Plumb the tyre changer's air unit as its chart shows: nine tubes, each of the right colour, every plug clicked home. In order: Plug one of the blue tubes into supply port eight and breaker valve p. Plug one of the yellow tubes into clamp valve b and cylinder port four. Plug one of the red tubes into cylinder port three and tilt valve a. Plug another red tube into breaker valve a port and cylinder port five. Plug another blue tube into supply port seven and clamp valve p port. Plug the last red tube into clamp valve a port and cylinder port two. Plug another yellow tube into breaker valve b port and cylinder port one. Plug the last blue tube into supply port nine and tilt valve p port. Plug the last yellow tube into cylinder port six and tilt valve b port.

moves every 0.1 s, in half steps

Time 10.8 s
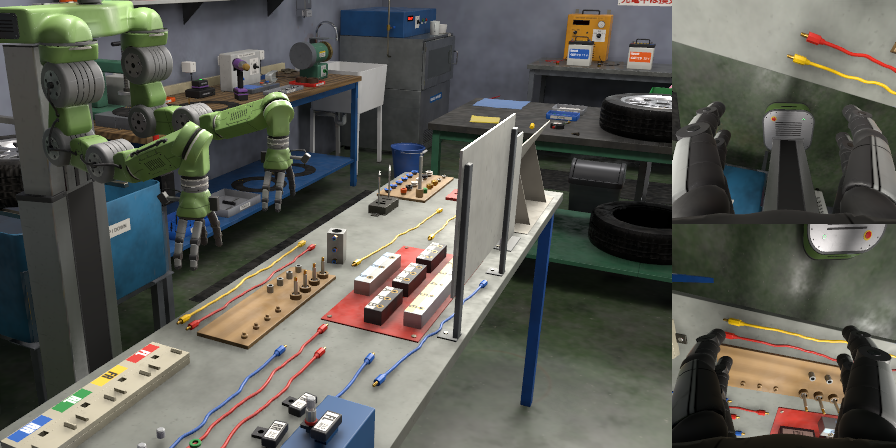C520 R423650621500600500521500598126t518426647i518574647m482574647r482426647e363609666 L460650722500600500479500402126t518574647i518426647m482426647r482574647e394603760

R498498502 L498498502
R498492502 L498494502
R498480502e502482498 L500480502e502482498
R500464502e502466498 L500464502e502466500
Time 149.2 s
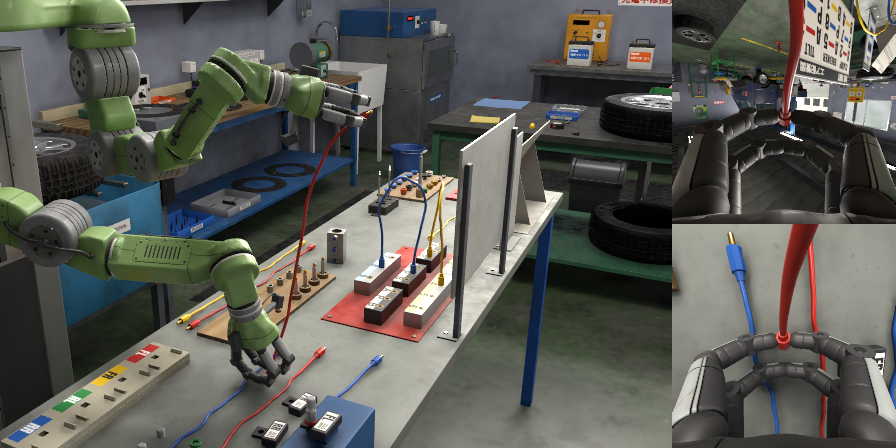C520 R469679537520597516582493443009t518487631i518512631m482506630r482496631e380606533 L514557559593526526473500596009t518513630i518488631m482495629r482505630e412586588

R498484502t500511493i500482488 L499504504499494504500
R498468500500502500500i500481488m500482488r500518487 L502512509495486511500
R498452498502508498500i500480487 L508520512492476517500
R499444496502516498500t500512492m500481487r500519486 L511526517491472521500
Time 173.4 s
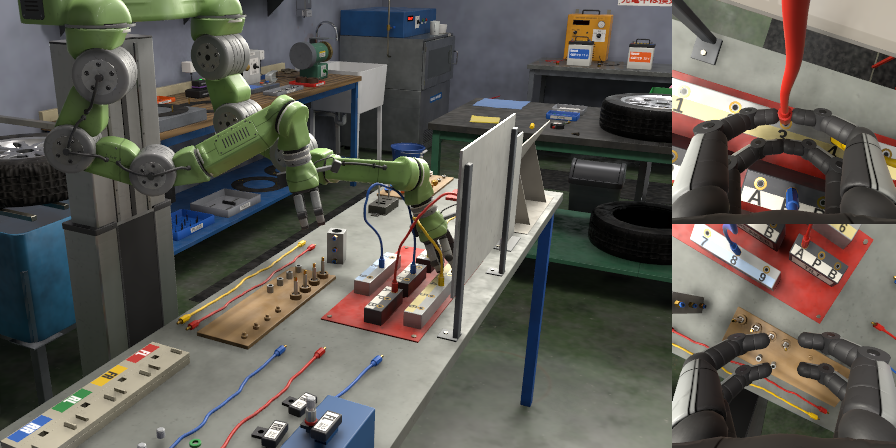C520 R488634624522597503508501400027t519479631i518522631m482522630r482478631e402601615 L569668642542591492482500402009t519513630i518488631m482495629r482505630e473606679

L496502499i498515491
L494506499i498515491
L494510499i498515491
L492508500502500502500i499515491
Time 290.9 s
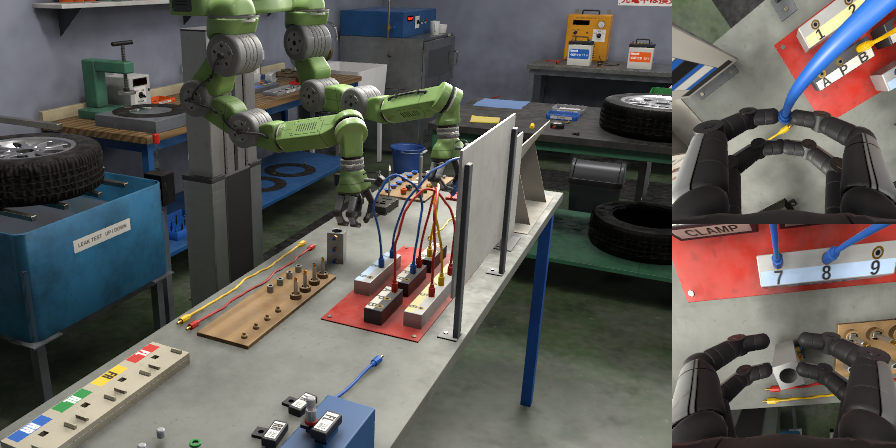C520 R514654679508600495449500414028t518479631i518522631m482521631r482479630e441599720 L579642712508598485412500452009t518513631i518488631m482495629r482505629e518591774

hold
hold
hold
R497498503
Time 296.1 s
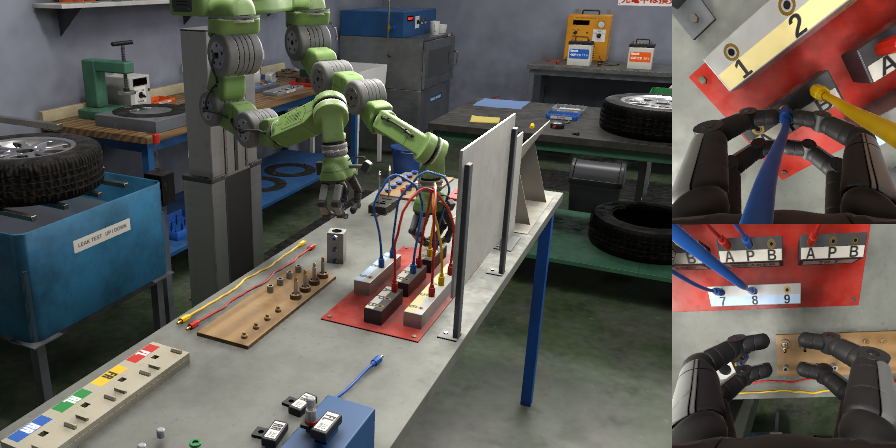C520 R505637647513599493454500411028t518479631i518522631m482521631r482479630e448596707 L564669682505599490412500453009t518514631i518488630m482495629r482505629e519582750

Le502510498
Lt501481487i500529475
hold
hold
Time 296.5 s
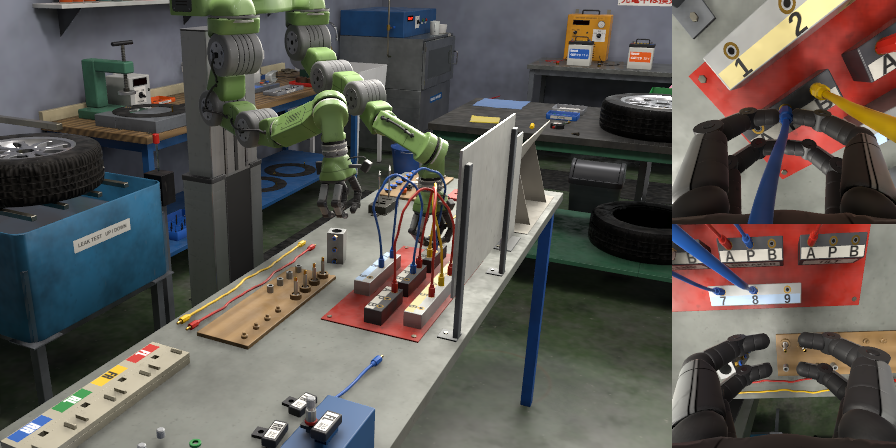C520 R505637647513599493454500411028t518479631i518522631m482521631r482479630e448596707 L564669682505599490411500454009t519513631i518488630m482495629r482505629e519583750

hold
hold
hold
hold
hold
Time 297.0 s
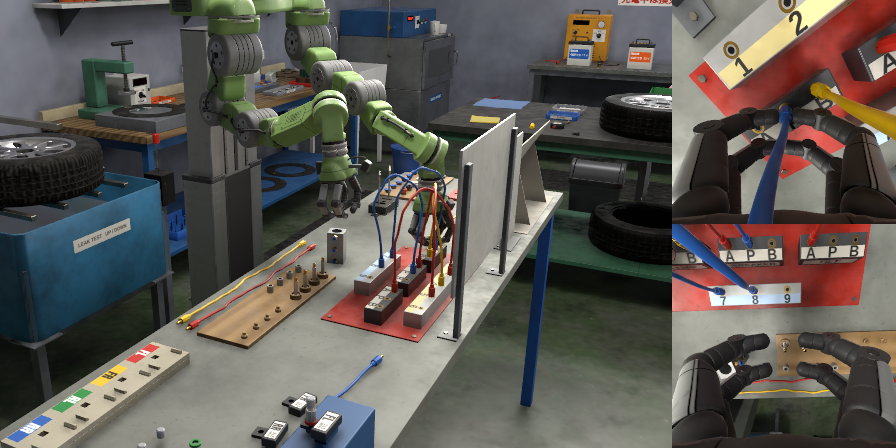C520 R505637647513599493454500411028t518479631i518522631m482521631r482479630e448596707 L563669682505599490411500453009t519513631i518488630m482495629r482505629e519583750

L494506507
L494512509
L492516510
L491520512
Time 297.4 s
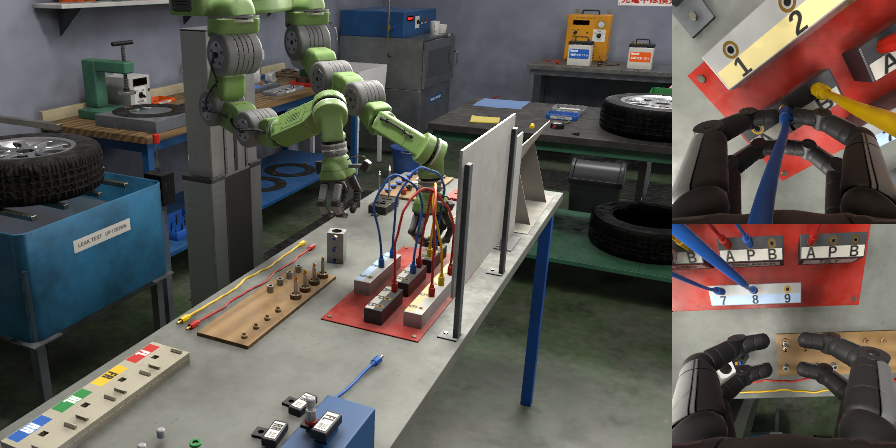C520 R505637647513599493454500411028t518479631i518522631m482521631r482479630e448596707 L563670682506599490412500453009t519513631i518488629m482495629r482505629e519584750

L491524512
L491528514t499480487i500529477
L491526514
L488524516
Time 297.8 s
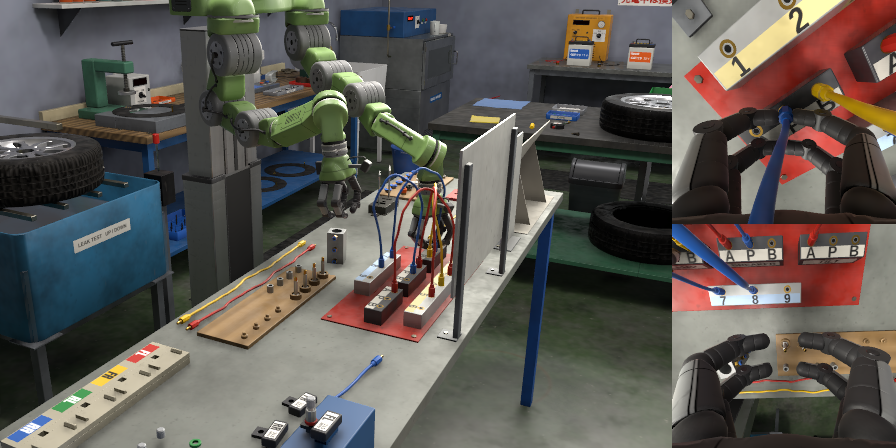C520 R505637647513599493454500411028t518479631i518522631m482521631r482479630e448596707 L563671682506599489412500453009t519513631i518488629m482495629r482505629e519584750

Lt500480485i500528480
hold
L490524516
hold
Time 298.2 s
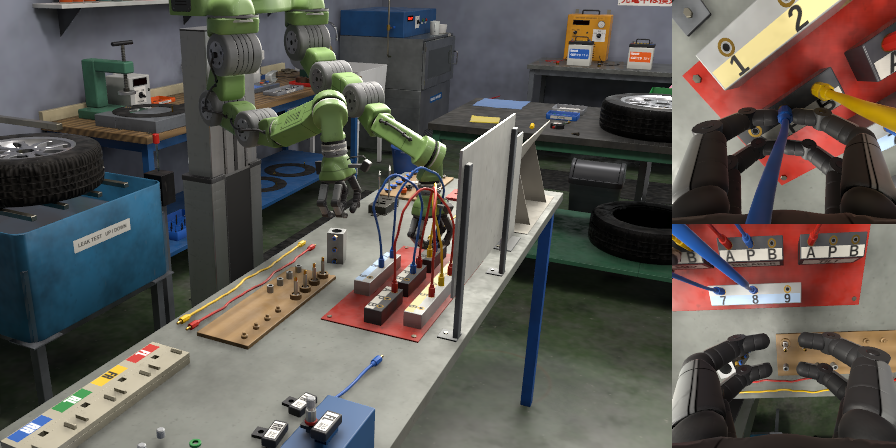C520 R504637647513599493454500411028t518479631i518522631m482521631r482479630e448596707 L563672682506599489411500453010t520513630i518488629m482495629r482505629e518585750

hold
L491520514505500503500
L491516514
L493510513
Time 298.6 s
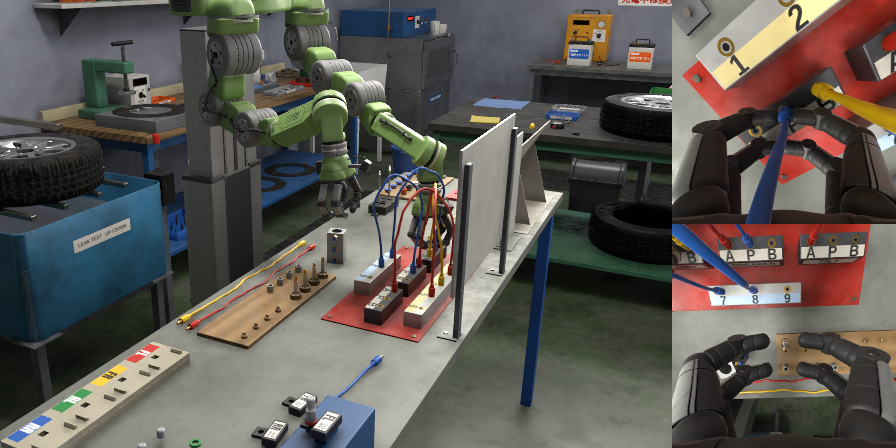C520 R505637647513599493454500411028t518479631i518522631m482521631r482479630e448596707 L563671682506599489411500453010t520513630i518488629m482495629r482505629e519584750

L493506511
L494500509
hold
hold
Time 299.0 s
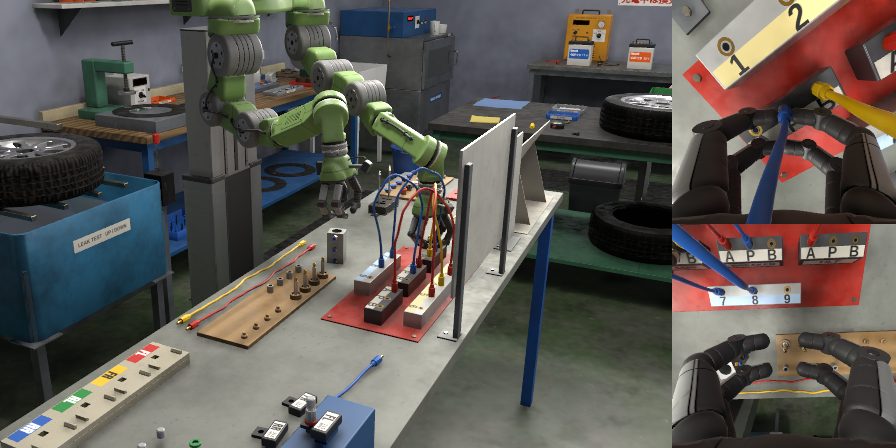C520 R505637647513599493454500411028t518479631i518522631m482521631r482479630e448596707 L563671683505599491411500453009t520513630i518488630m482495629r482505629e519583749

hold
L497496505500500500500
hold
hold
Li500529478
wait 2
Lr500476480
Lm500524479r500477480
Lt499485490i500522485m500517486r500483486
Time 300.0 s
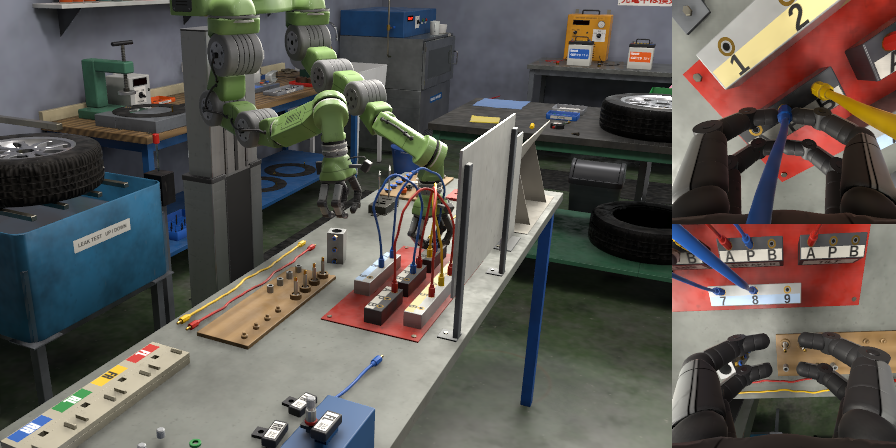C520 R505637647513599493454500411028t518479631i518522631m482521631r482479630e448596707 L563671683505599491412501453009t520513630i518488630m482495629r482505629e519583749

L496500507t500496498i500508497m500504497r500496497
L496502509t500501500i500500501m500497500r500503500e499510504
Lt500502500i500499500m500495500r500505500e500510502
Lt500502500i500498500m500495500r500505500
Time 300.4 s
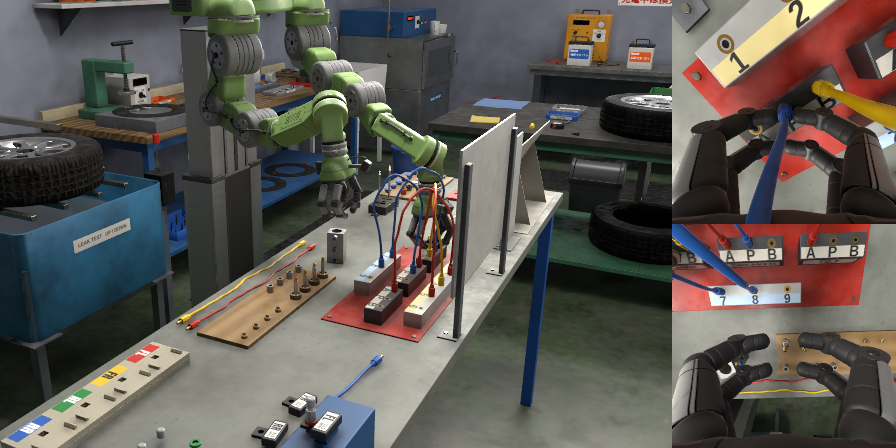C520 R505637647513599493454500411028t518479631i518522631m482521631r482479630e448596707 L563671683505599491412500453012t520515631i518487631m482492629r482508629e519584750

L497500505t500502499i500498499m500496500r500504500
Lt500506501i500494500m500491501r500509501
Lt499509500i500491500m500487501r500513501
Lt499506500i500493500m500489501r500511501
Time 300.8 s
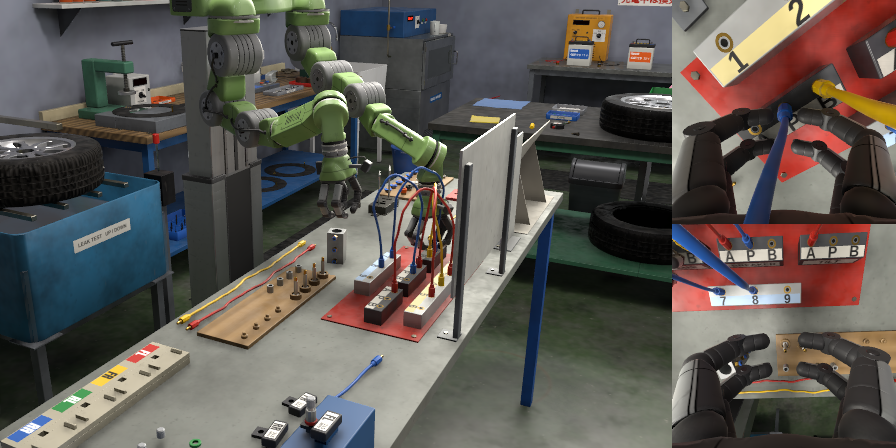C520 R505637647513599493454500411028t518479631i518522631m482521631r482479630e448596707 L563672683505599491412500453026t519522631i518480630m482482630r482518629e518585750

Lt499501499m500493501r500507501
Li500499500
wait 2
Lm500501500r500500501
L497492503r500499500
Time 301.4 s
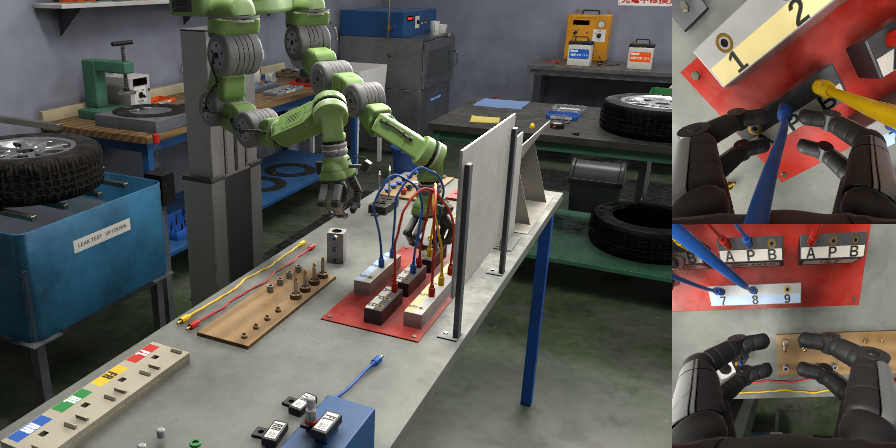C520 R505637647513599493454500411028t518479631i518522631m482521631r482479630e448596707 L563672683505599491412500453027t519521630i518478630m482477630r482523630e518585750

L490476506498494500500r500499500e488526516
L477462509496486499500r500499500
L449460515497476497500
L425466524497472497500
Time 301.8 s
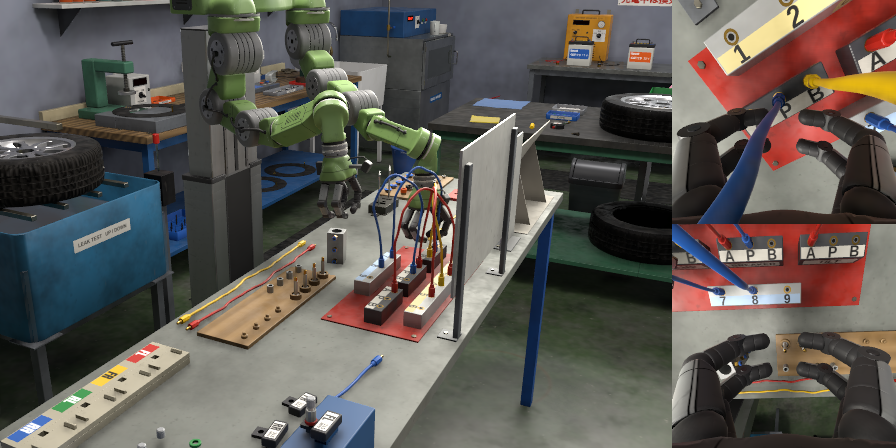C520 R505637647513599494454500411028t518479631i518522631m482521631r482479630e447596707 L558665684507599489416500445027t519521630i518478630m482478630r482522630e512593756

L422476548495478497500
L430486573495486497500
L441490589497490497500
L452490586498492498500
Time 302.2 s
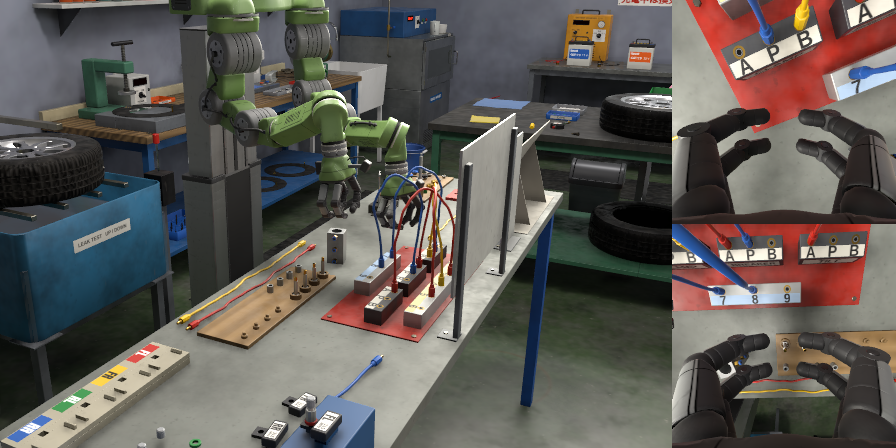C520 R504637647513599494454500411028t518479631i518522631m482521631r482479630e448596707 L543661697512598486424500435027t519521630i518478630m482478630r482522631e498605773

L472494553
L490498518500498500500
hold
hold
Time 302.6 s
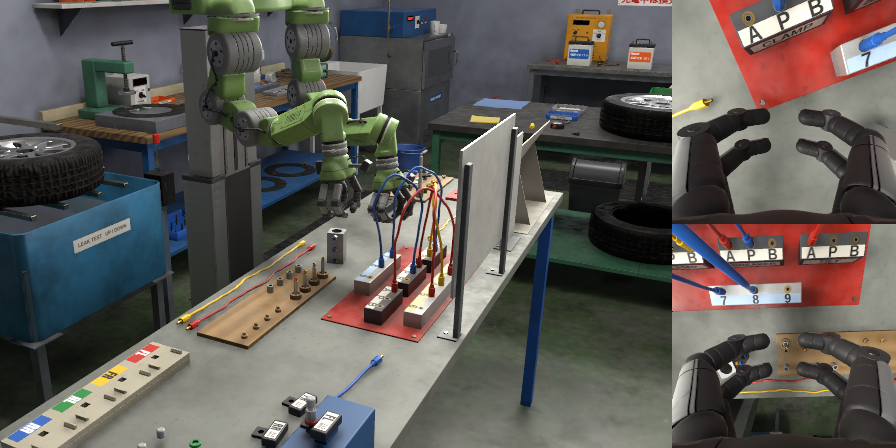C520 R505637647513599493454500411028t518479631i518522631m482521631r482479630e448596707 L540661704513598485425500434027t519521630i518478630m482478630r482522631e494608780

R501502515502498502500e502510502 L499500514505506503500
R503506533501496504500e500518508 L498500528508514508500e505482505
R507512553501494504500e499526514 L496500544512522511500
R510514566503490507500e498528518 L496498552516530512500
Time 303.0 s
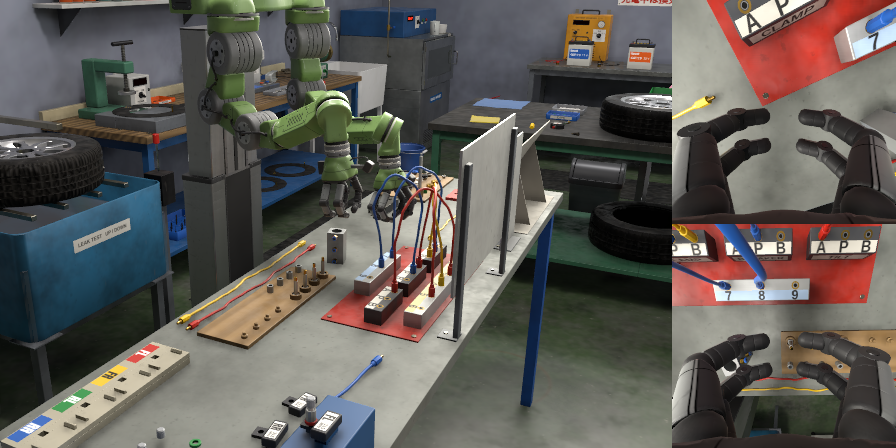C520 R506639652511599494456500410028t518479631i518522631m482521631r482479630e447599709 L539661708507599490419500441027t519521630i518478630m482478630r482522631e495605781

R509520570504490509500e498524520 L498502557520532513500
R511518568505490507500 L498498553520532511500
R512518566505490507500 L498500553520532511500
R509518568505490507500 L496502554523532509500
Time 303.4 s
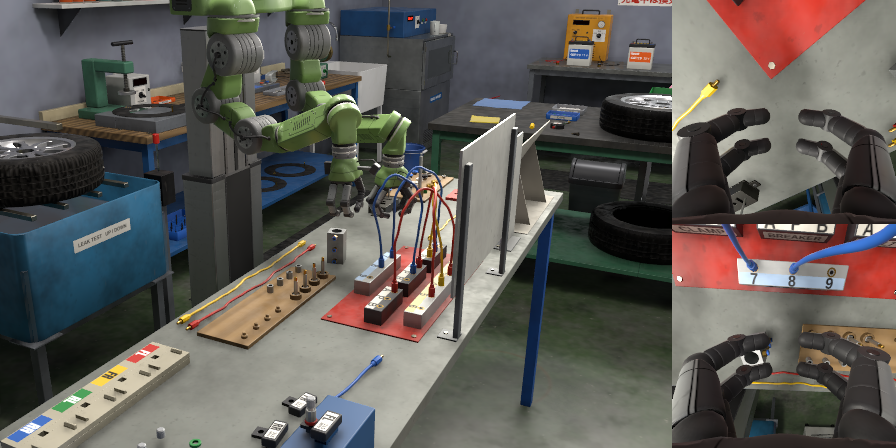C520 R508643667505600497463500407028t518479631i518522631m482521631r482479630e446602714 L539661720498600503408500462027t519521630i518478630m482478630r482522631e497604782

R508518567503490507500 L494500554523532507500
R503520568503488507500 L494500554523532507500
R497520569503488507500 L494502556523530505500
R491522568503490507500 L494502554524530503500
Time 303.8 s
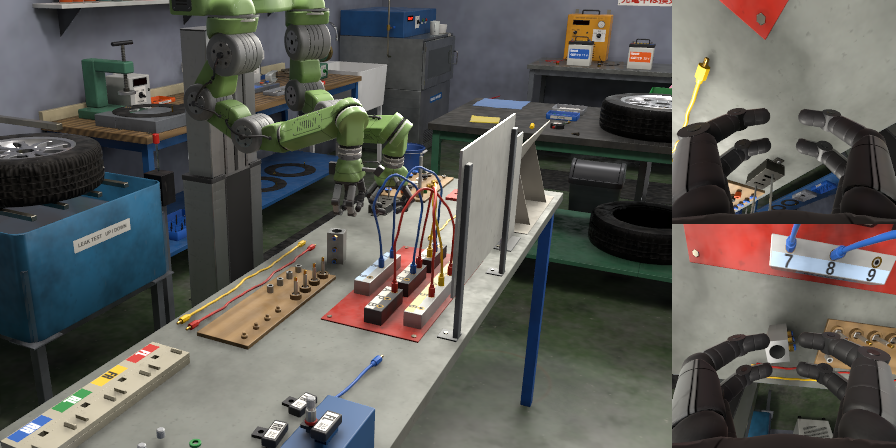C520 R509647679501600499470499405028t518479631i518522631m482521631r482479630e443603719 L538662730496598518402499482027t519521630i518478630m482478630r482522631e496603783

R482524564503490505500 L492502554524532501500
R472524559503488505500 L490502553524532501500
R461524555503490505500e463528520 L488502553523530499500e483488513
R454522549503490503500e454530521 L486502552523530497500e480484516
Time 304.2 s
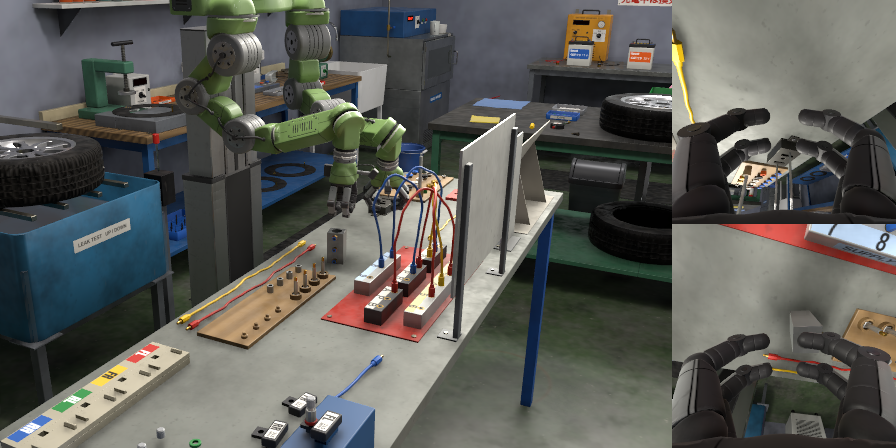C520 R503653694496600500479499402028t518479631i518522631m482521631r482479630e436606724 L536662743503593537400500508027t519521630i518478630m482478630r482522631e493602786

R447522544502490502500e446518523 L486504554523530497500e477492519
R442522538502492502500 L484504554524530495500e474500523
R439522534502492500500 L482504553524532495500e471508528
R438522529500492500500 L482504553524532493500e470512532
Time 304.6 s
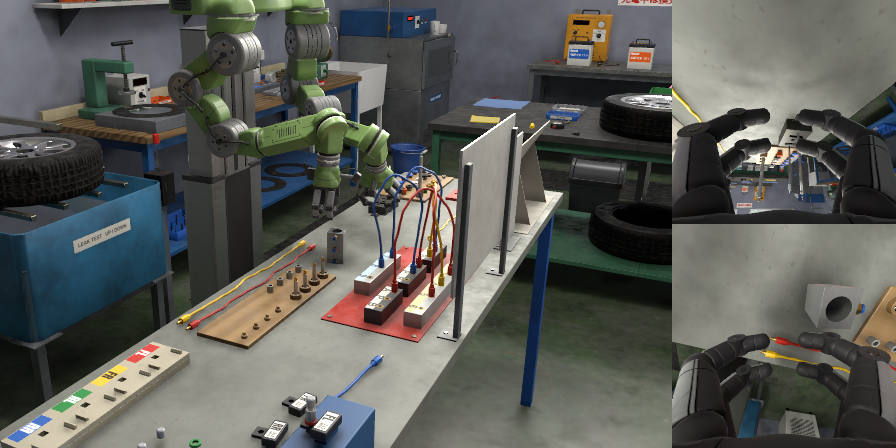C520 R493657701496600501484500401028t518479631i518522631m482521631r482479630e423609729 L534663754514586548404500527027t519521630i518478630m482478630r482522631e487602792

R438522529500492500500 L480504553525530491500
R438520529500494500500 L478504552523530489500
R436520529500494500500 L478506554521530488500
R436520529500492500500 L477506556521530488500
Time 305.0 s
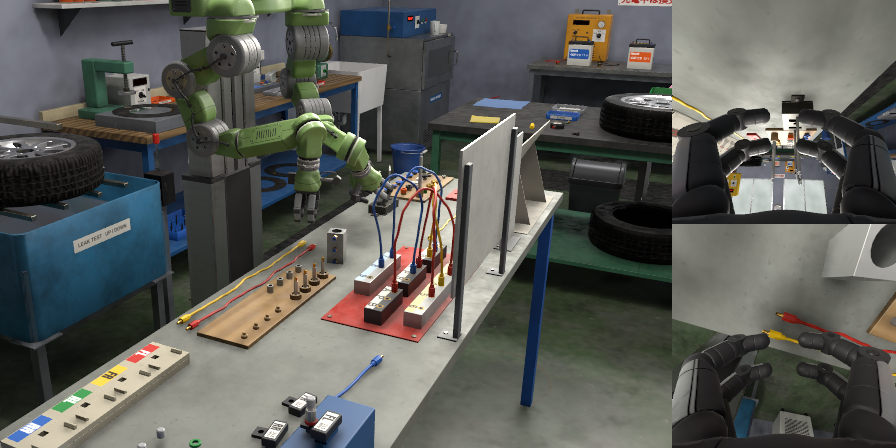C520 R478662708497600500490500400028t518479631i518522631m482521631r482479630e408609733 L529664766534575557414500551027t519521630i518478630m482478630r482522631e481605802

R438520529500492500500 L478506554521530486500
R441520528502492500500 L476506552520528486500
R452518522 L480506543515524487500
R465512517500496502500 L487504530510516490500
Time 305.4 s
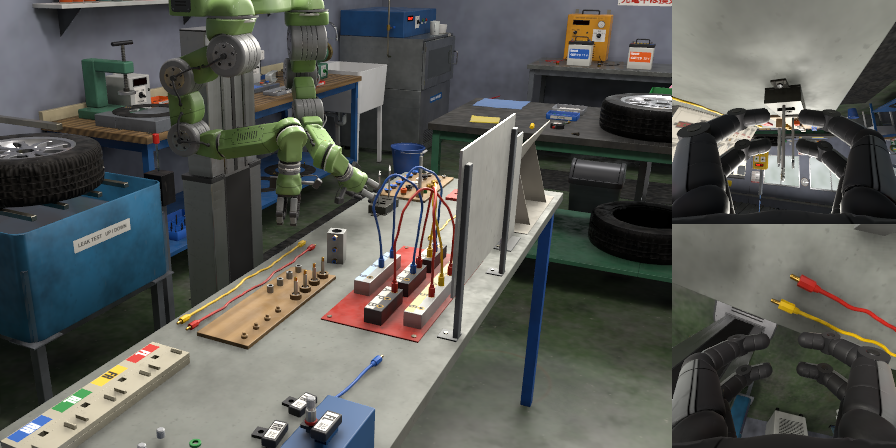C520 R467666713497600500496500400028t518479631i518522631m482521631r482479630e395610737 L525664776551564558425499567027t519521630i518478630m482478630r482522631e476607814

R482506508 L495502515507508495500
Re500542502
Re505540503 L502502500
Re504542501
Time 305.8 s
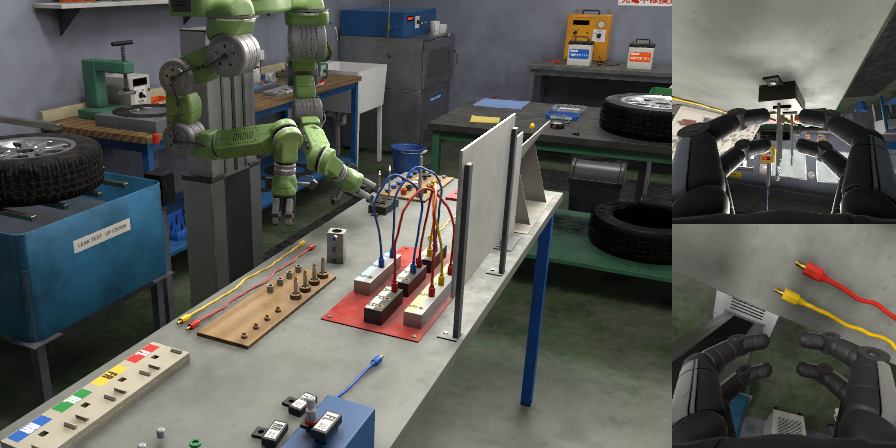C520 R464667714496600500497500400028t518479631i518522631m482521631r482479630e393610737 L525665779556560557429499571027t519521630i518478630m482478630r482522631e475608816

Re505540503
Re505540503
hold
hold
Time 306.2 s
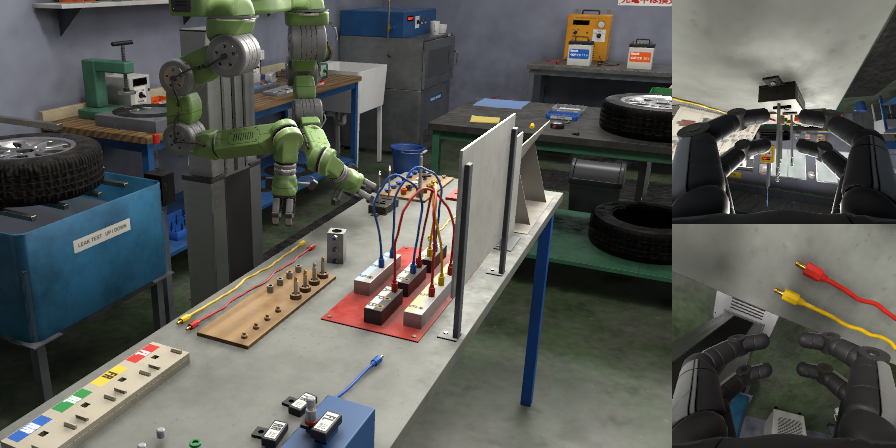C520 R464667714496600500497500400028t518479631i518522631m482521631r482479630e393610737 L525665779556560557429499571027t519521630i518478630m482478630r482522631e475608816

B500498500
B499493500
B498486500
B497478499
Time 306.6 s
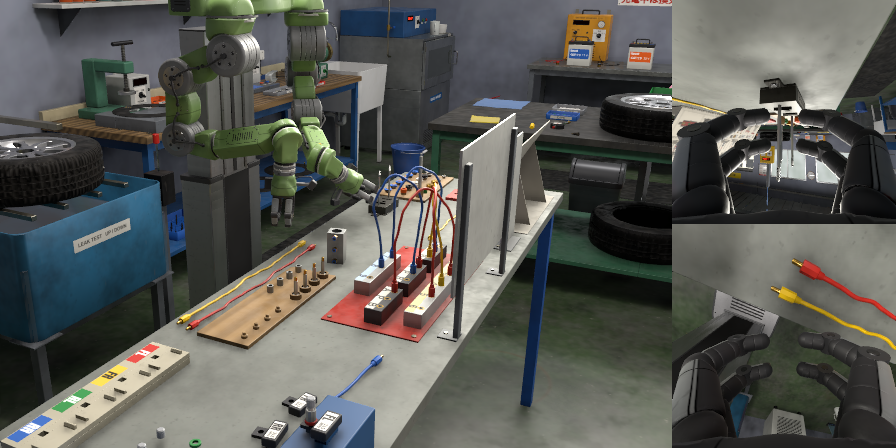C520 R463667713496600499497499400028t518479631i518522631m482521631r482479630e391610735 L524665777556560557429499571027t519521630i518478630m482478630r482522631e474608814

B496470499
B495463499
B495456499
B494451499
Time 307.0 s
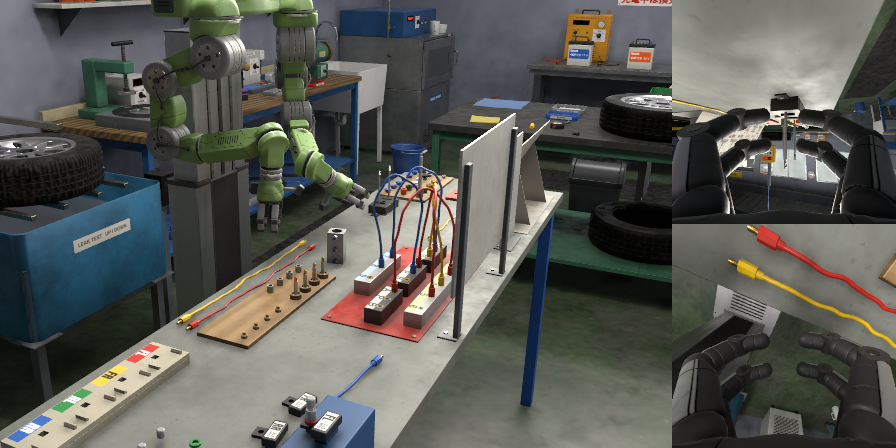C520 R454667700496600500496499400028t518479631i518522631m482521631r482479630e383610722 L515665764556560557429499571027t519521630i518478630m482478630r482522631e466608801

B493446499
B492443499
B492439499
B492437499
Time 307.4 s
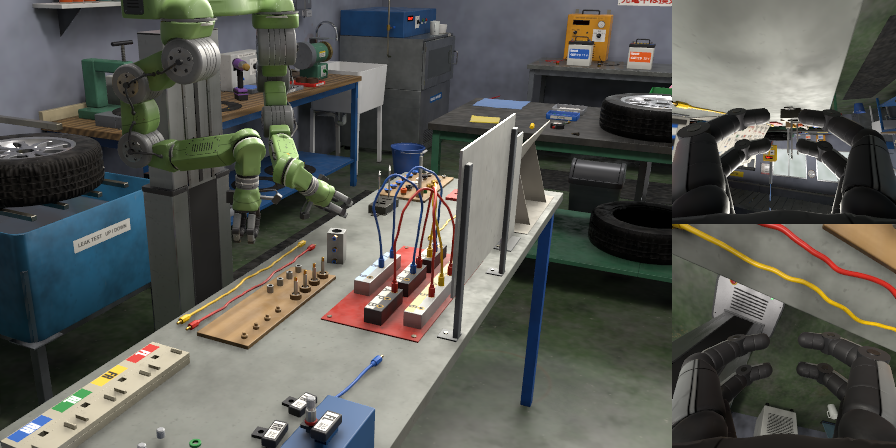C520 R440667679496600500496499400028t518479631i518522631m482521631r482479630e369610702 L501665743556560557430499571027t519521630i518478630m482478630r482522631e452608781

B492435499
B492435499
B492436498
B492437498
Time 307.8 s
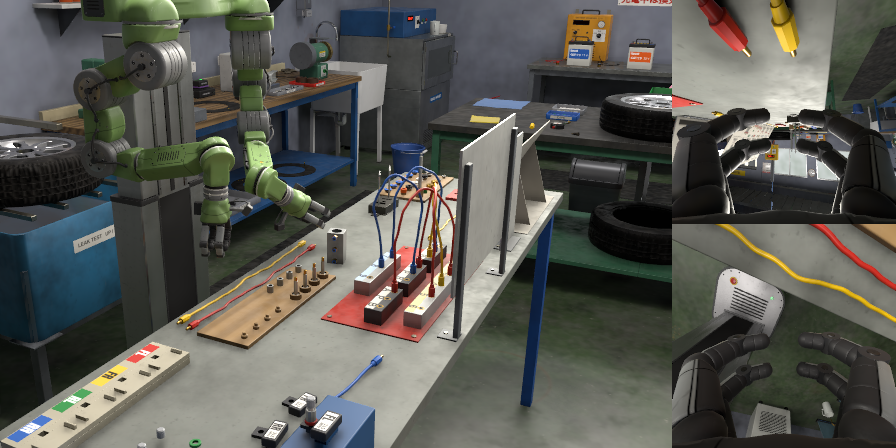C520 R424667655496600500496500400028t518479631i518522631m482521631r482479630e353610679 L485665719557560557430499571027t519521630i518478630m482478630r482522631e437608757

B492439499
B492443499
B493447499
B494452499
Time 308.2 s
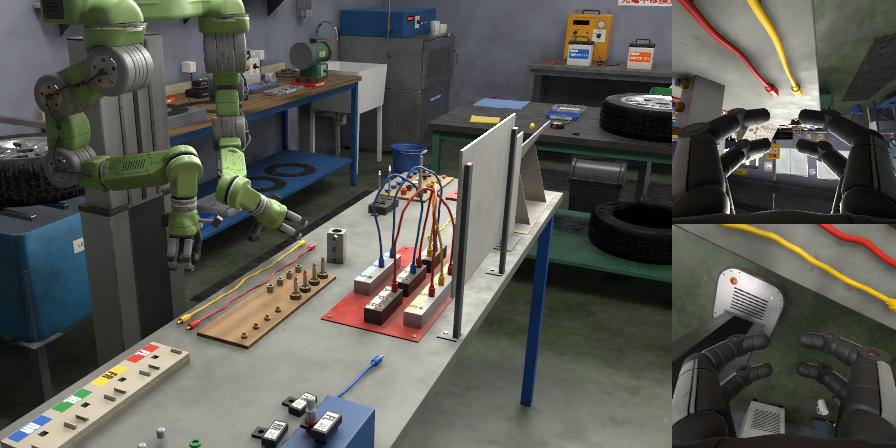C520 R409667635496600500495500400028t518479631i518522631m482521631r482479630e339610659 L471665698557560557430499572027t519521630i518478630m482478630r482522631e423608736

R501500504500500500500 B495458499
B495465499
B496471500
B498479500
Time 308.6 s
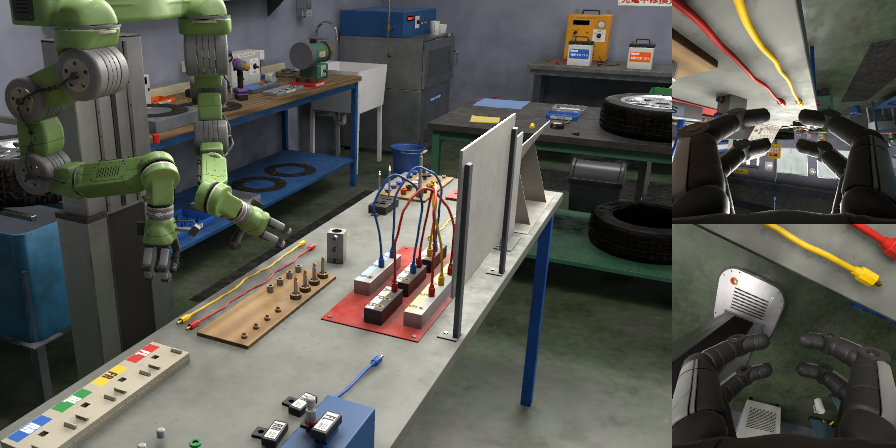C520 R401667623496600500495500400028t518479631i518522631m482521631r482479630e330610646 L463665686557560557430499572027t519521630i518478630m482478630r482522631e414608724

B499486500
hold
hold
hold
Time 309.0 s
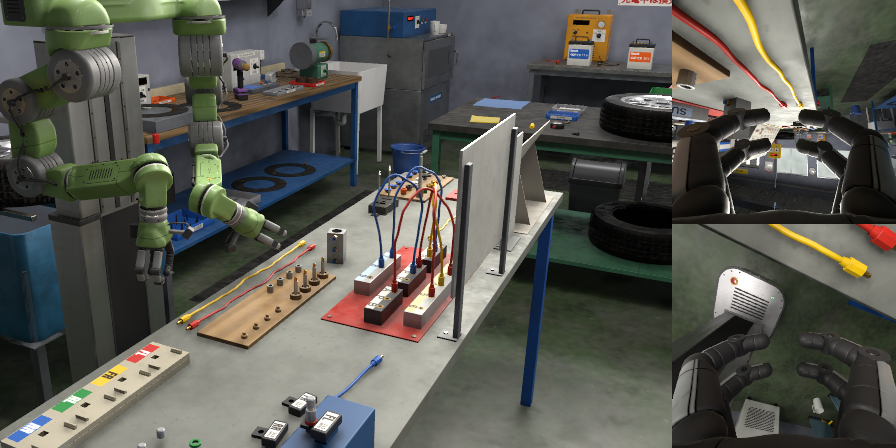C520 R398667619496600500495500400028t518479631i518522631m482521631r482479630e328610643 L460665682557560557430499572027t519521630i518478630m482478630r482522631e412608720

hold
hold
hold
L513500513500494500500
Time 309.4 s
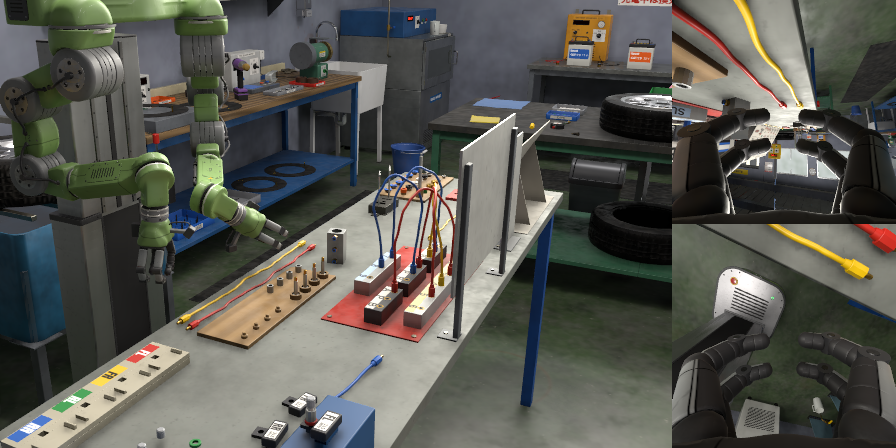C520 R398667619496600500495500400028t518479631i518522631m482521631r482479630e328610643 L460665683557560556430499572027t519521630i518478630m482478630r482522631e412608720

L534500532500486500500
L556500553498478500500
L571500569498474500500
L577502577498472500500
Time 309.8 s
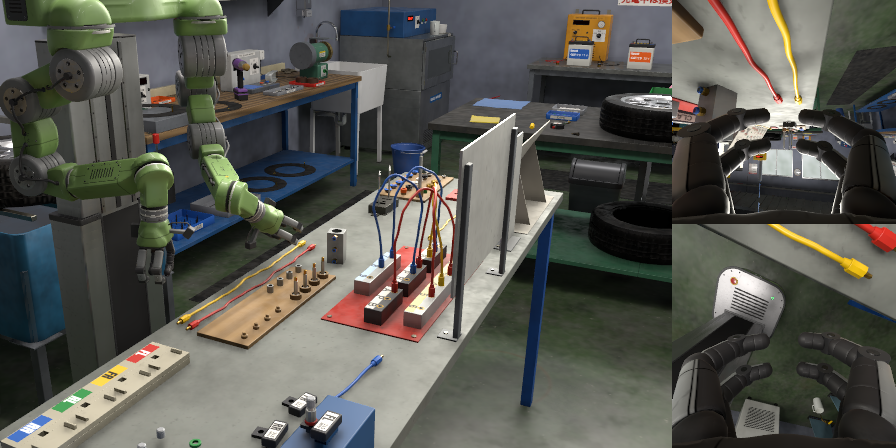C520 R398667619496600500495500400028t518479631i518522631m482521631r482479630e328610643 L471665693548561564420499560027t519521630i518478630m482478630r482522631e411609721

L576500572498472500500
L561500559498476500500
L544500543498484498500
L524500522500492498500
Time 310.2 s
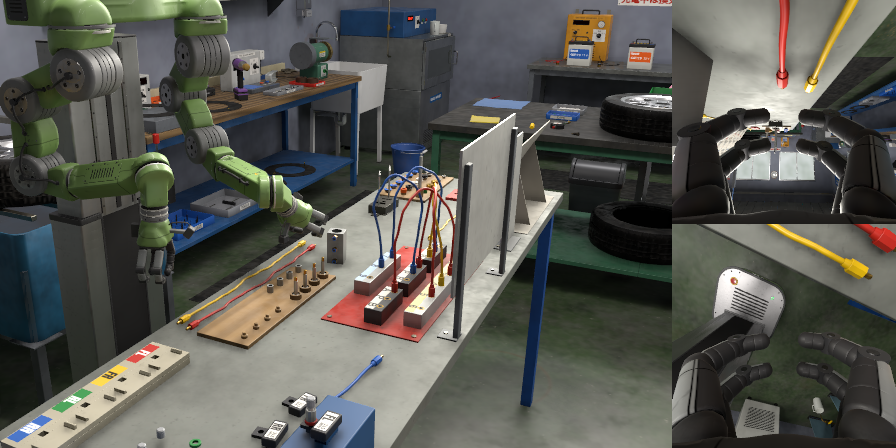C520 R398667619496600500495500400028t518479631i518522631m482521631r482479630e328610643 L484665706535562570411500545027t519521630i518478630m482478630r482522631e412611719

hold
hold
hold
L499522504498494500500
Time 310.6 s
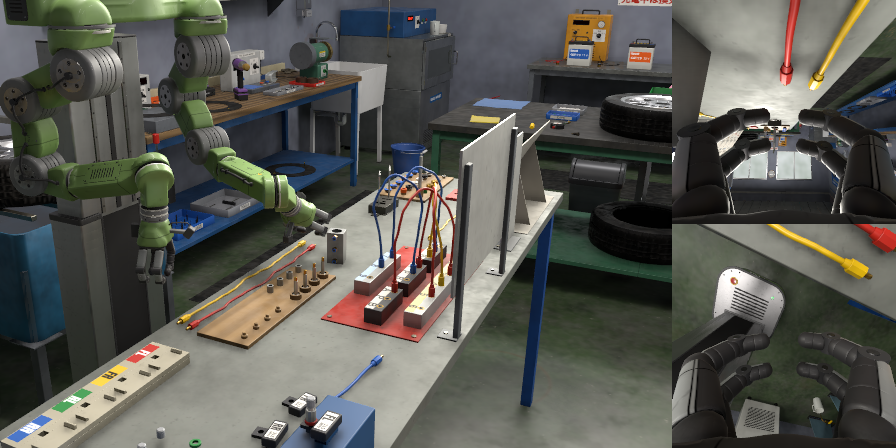C520 R398667619496600500495500400028t518479631i518522631m482521631r482479630e328610643 L485665707535561571410500544027t519521630i518478630m482478630r482522631e412611718

L499546506498488500500
L501556504500488500500
L500550502
L500532502
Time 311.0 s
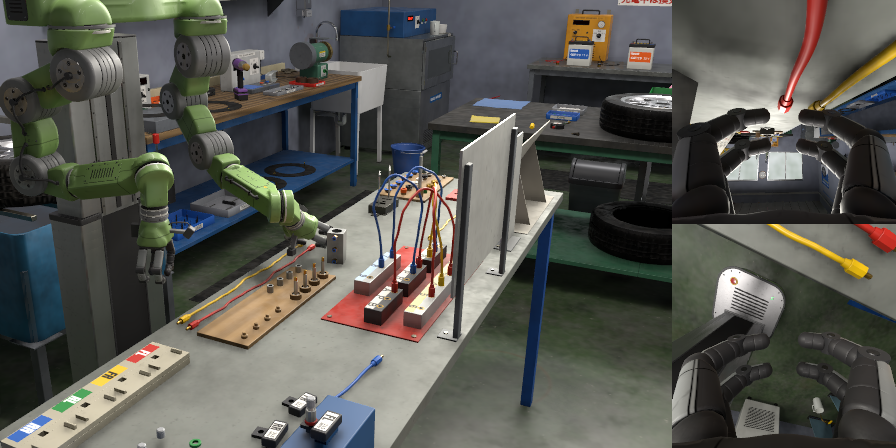C520 R398667619496600500495500400028t518479631i518522631m482521631r482479630e328610643 L485676708530561573407500538027t519521630i518478630m482478630r482522631e415614715

L498516502
Lt500500501
L500504502
hold
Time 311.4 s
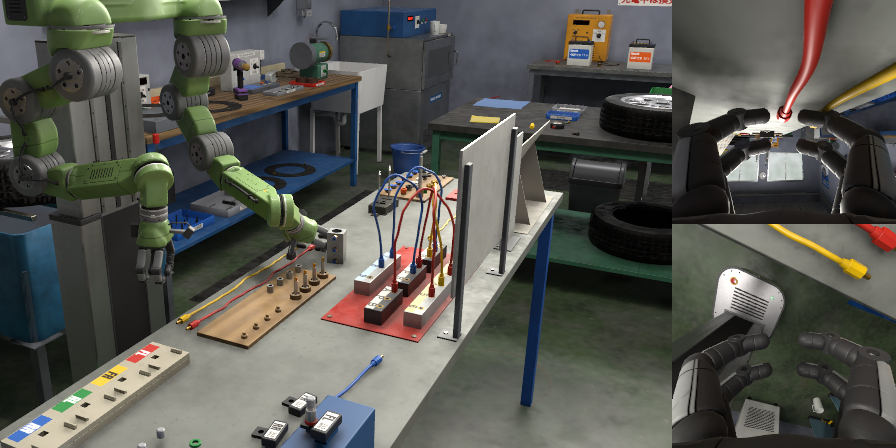C520 R398667619496600500495500400028t518479631i518522631m482521631r482479630e328610643 L484677708530562573407500538027t518521630i518478630m482478630r482522631e415615715

Lt500501501
Lt500501501
Lt500496500i500505500m500505500r500495500
hold
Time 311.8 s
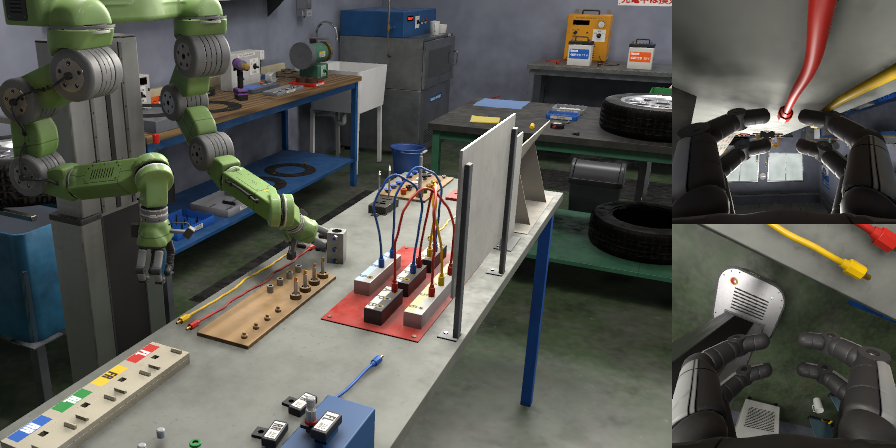C520 R398667619496600500495500400028t518479631i518522631m482521631r482479630e328610643 L484677708530562573407500538026t518521630i518479630m482479630r482521631e415615715

Lr500495500
Lt500499500i500505500m500505500r500495500
Lt500502500i500505500m500505500r500495500
Lm500505500r500495500
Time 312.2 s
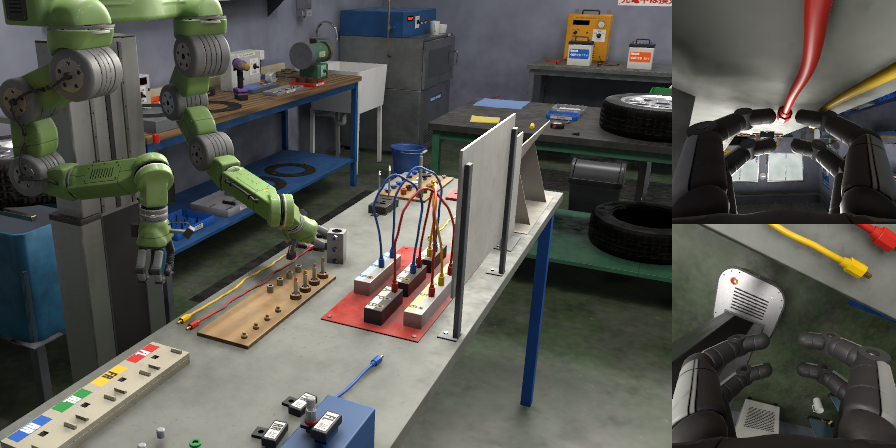C520 R398667619496600500495500400028t518479631i518522631m482521631r482479630e328610643 L484677708530562573407500538018t518519630i518485630m482485630r482515631e415615715

Lt500502501i500505500m500505500r500495500
Lt500501501i500505500m500505500r500495500
Li500505500m500505500r500495500
Li500505500m500505500r500495500
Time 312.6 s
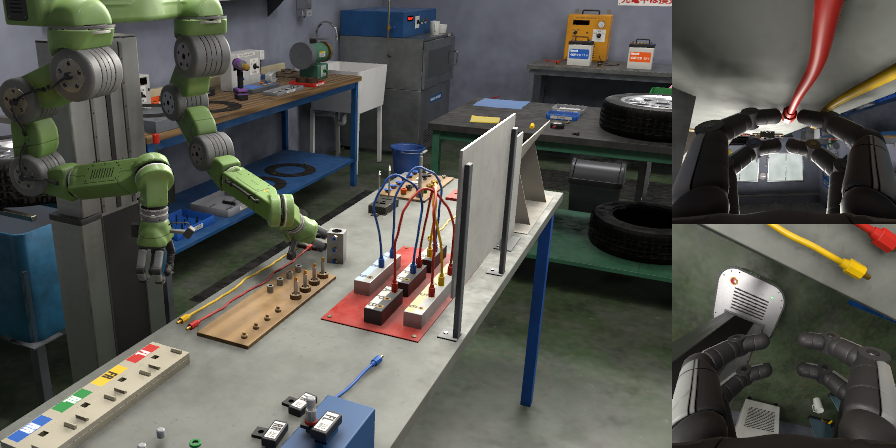C520 R398667619496600500495500400028t518479631i518522631m482521631r482479630e328610643 L485677708530562573407500538014t518520630i518490630m482491630r482509631e415615715

Li500505500m500505500r500495500
Li500499500m500505500r500495500
Li500499500m500505500r500494500
Lm500506499r500494499
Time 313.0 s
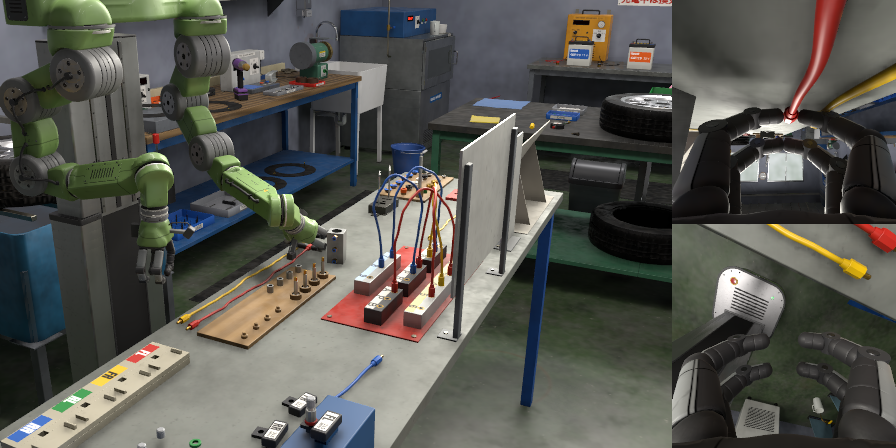C520 R398667619496600500495500400028t518479631i518522631m482521631r482479630e328610643 L485677708530562573407500538013t518520630i518492631m482494632r482506632e415615715

Lt500493499i500506497m500506496r500494496
Lt500485494i500517489m500518487r500483486
Lt500479488i500526480m500527476r500474476
Lt500478486i500529476m500529473r500471473
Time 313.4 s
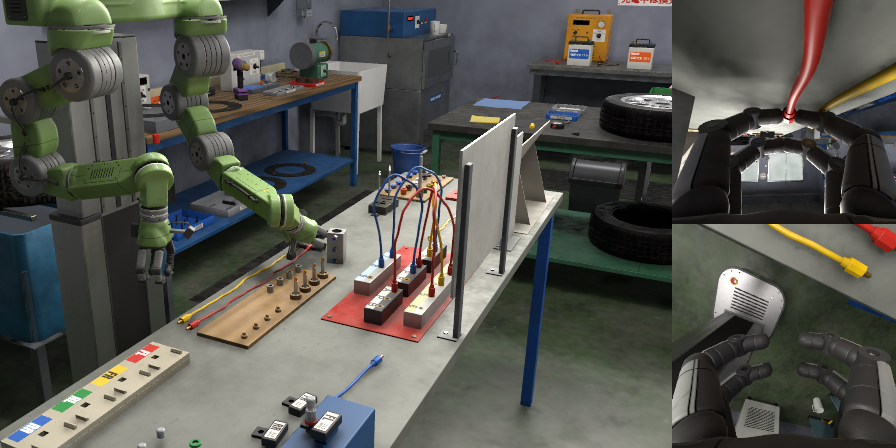C520 R398667619496600500495500400028t518479631i518522631m482521631r482479630e328610643 L484677708530562573408500538009t518517630i518492631m482495631r482505631e415615715

R505500505 L500492502i500530475m500529474
R513498515499496496500 L502470502m500528475r500471475
R522498530500494492500 L506442501502502498500t502479486
R534498542501490488500 L513414499505506497500
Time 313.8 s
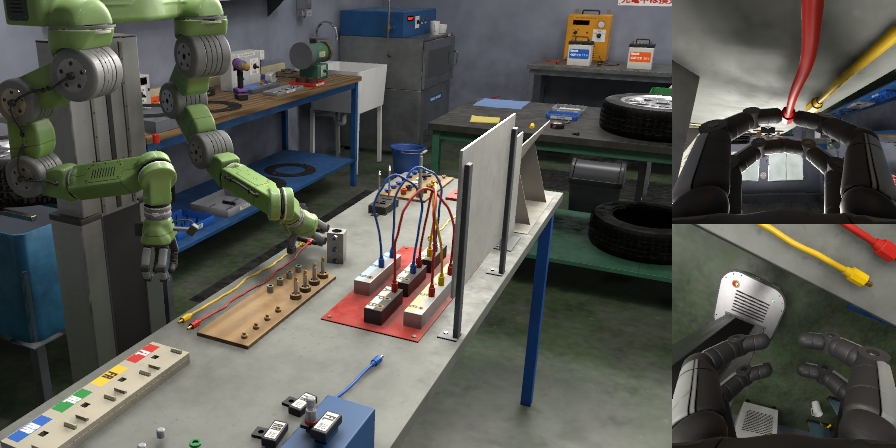C520 R400667621498600500497499400028t518479631i518522631m482521631r482479630e327610639 L485673708530562573408500538009t517516631i518491632m482495630r482505631e414613716

R540498550501488486500 L517400498509510496500
R542496552501488486500 L521396499512512494500
R543496555501488486500 L527396500514514493500
R545496555502488484500 L529396498514516493500
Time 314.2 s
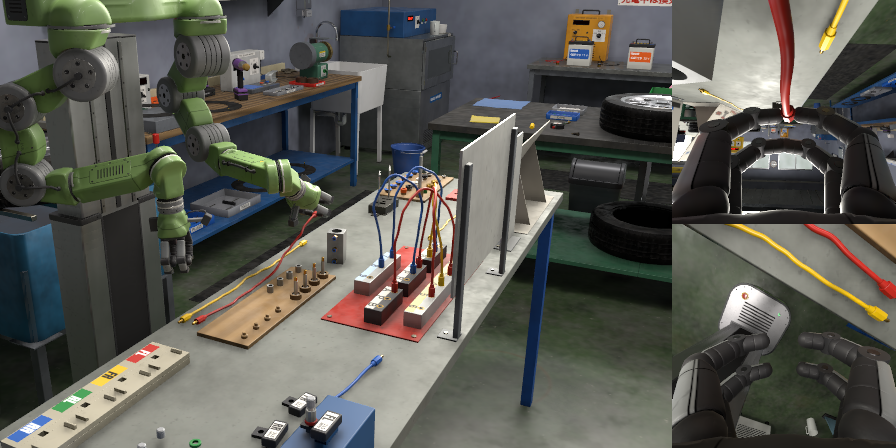C520 R410666633509600500506499400028t518479631i518522631m482521631r482479630e328612627 L490650708539555574412501547009t520516631i518491632m482495630r482505631e413609717

R545496553503488484500 L531396499514516493500
R542498552503488484500 L531396501514518491500
R544496553503488484500 L530398503514518491500
R543496555503488484500 L528398502512520490500
